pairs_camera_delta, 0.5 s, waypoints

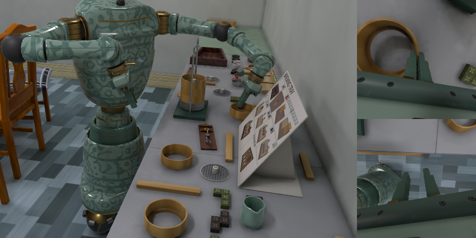R -163 -60 1171, 34 82 46, 11 45 -89, 28. L 278 -67 1456, -43 82 38, -7 -45 89, 3. Base. Camera 618, 4 -90 -44

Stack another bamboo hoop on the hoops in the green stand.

R: position x=+0 y=+0 z=+0 | L: position x=-39 y=-101 z=-95 rotation rx=+1.4 ry=-23.4 rz=-12.0 grip=-3 | base forward=+0 left=+0 turn_left=+0.0
